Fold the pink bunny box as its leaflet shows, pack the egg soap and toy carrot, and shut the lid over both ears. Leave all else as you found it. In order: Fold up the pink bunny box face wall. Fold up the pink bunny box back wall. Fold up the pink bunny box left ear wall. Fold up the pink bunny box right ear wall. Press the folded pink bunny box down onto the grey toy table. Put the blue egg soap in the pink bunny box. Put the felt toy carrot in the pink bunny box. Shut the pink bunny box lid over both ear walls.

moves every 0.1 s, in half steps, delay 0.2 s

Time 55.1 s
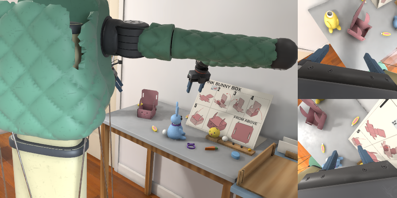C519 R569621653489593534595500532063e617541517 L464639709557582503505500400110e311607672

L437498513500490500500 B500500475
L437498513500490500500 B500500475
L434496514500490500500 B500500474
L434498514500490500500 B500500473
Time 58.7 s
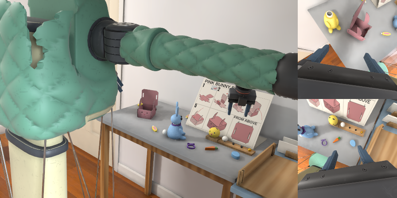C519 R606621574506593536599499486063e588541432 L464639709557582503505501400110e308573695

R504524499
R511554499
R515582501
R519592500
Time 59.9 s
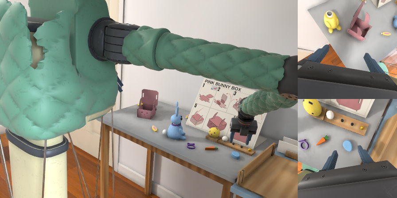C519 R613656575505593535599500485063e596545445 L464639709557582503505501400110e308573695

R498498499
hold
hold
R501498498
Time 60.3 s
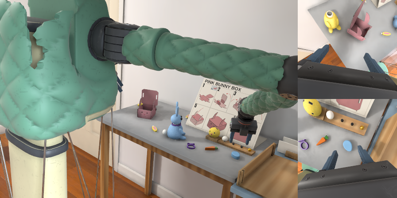C519 R613656575505593535599500485063e596545445 L464639709557582503505501400110e308573695

hold
hold
hold
R497526503500496500500
R498556506500494500500
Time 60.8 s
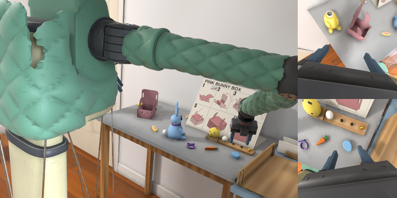C519 R613656575505593535599500485063e596545445 L464639709557582503505501400110e308573695

R497572508500494500500
R497566508500494500500
R497548508
R499530508501498498497
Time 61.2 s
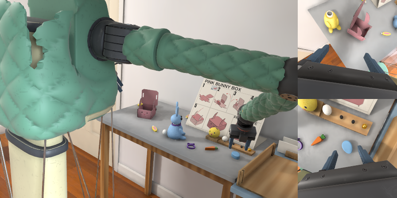C519 R613668576504593536599500489063e600548452 L464639709557582503505500400110e308574695

R498516506501500498500
R498510506500500500497
R499506504
R499504502500500500497
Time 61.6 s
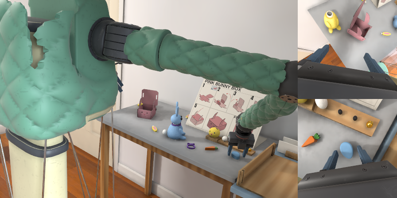C519 R613675578503593536600500490056e601550456 L464639709557582503505501400110e308573695

hold
R498498499500500500497
hold
R496496499501500498497
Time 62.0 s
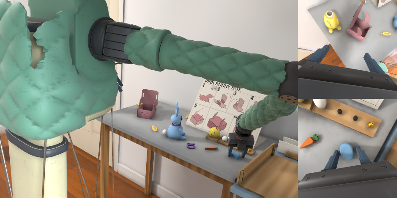C519 R614676578503593535600500490050e602550457 L464639709557582503505500400110e308573695

Re506494513
R498498499500500500497
hold
R498498499500500500497
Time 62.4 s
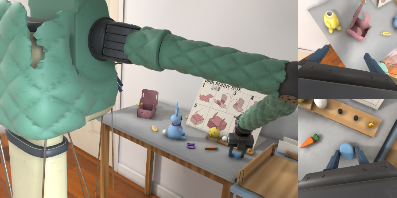C519 R613676578504593536600500490044e602549457 L464639709557582503505501400110e308573695

hold
R499496497500500500497
hold
R498498499500500500497
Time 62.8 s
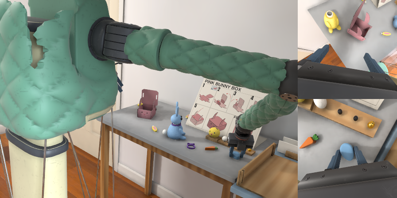C519 R613676579503593536600500490039e602549457 L464639709557582503505500400110e308573695

hold
R498498499500500500497
R498498499500500500497
R498494499500500500497
R497466497
R497430497
R493404515500502500497
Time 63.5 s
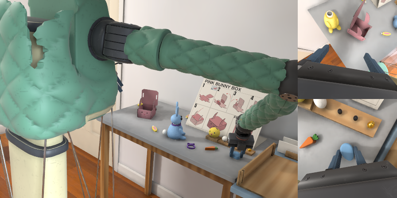C519 R614675578503593536600500490038e601549456 L464639709557582503505500400110e308573695

R484398541
R478404573500502500500
R477412595503504499500e530486567
R474420603e535482579
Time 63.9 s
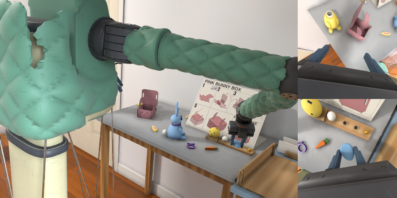C519 R612656584504593536599500489038e601545454 L464639709557582503505501400110e308573695

R474420603502504501500e533482583
R465422604502504501500e533484591
R459426604503504499500e532484601
R447440602501504498500
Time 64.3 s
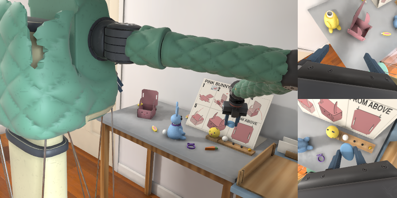C519 R605638608505593537599500486038e607542469 L464639709557582503505500400110e308574695

R438450604503504499500
R425464604502504501500e525492622
R418476599502504501500e519494625
R410486592503504499500e514500629
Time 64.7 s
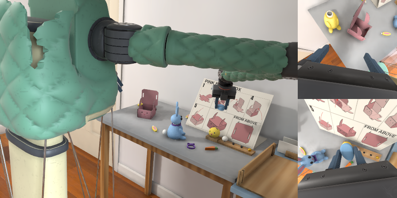C519 R595629627507592538599500483038e612539490 L464639709557582503505501400110e308573695

R407492589503504499500e508506627
R405494588e502508632
R403496588502504501500e495514633 Le509510503
R401498587e490514632
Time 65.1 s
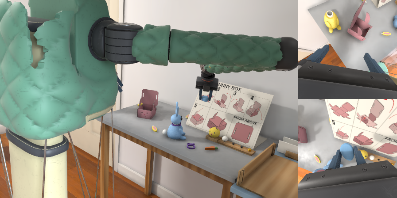C519 R574627649508592538598500480038e614539515 L464639709557582503505500400110e308573695

R401504583503504499500e480518635
R401510576503504499500e477524625
R394514572504504499500e471524625
R392530559502504501500e463536623
